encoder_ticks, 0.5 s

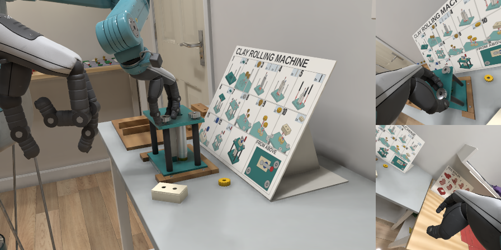R joints 38 67 -29 124 60 -73 30, 448 -303 263, 0 0 -100, 97 26 0, 24, tips 15 19 125, 15 74 125, 6 43 74. L joints 84 26 -104 107 59 -109 153, 431 180 151, 0 0 -100, -34 -94 0, 33, tips 15 -23 124, 24 -71 126, 7 -72 125. Torso joints 382. Base. Camera 668 -664 393, -20 93 -29, 98 19 -8
2475,2813,1721,3463,2726,1213,2388,24,15,19,125,15,74,125,6,43,74,3000,2348,869,3262,2717,810,3785,33,15,-23,124,24,-71,126,7,-72,125,382,0,0,2048

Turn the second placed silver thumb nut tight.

2475,2813,1721,3463,2726,1214,2389,25,15,19,125,15,74,125,6,44,74,2999,2348,869,3263,2716,811,3785,25,15,-27,125,24,-65,126,7,-67,125,382,0,0,2048
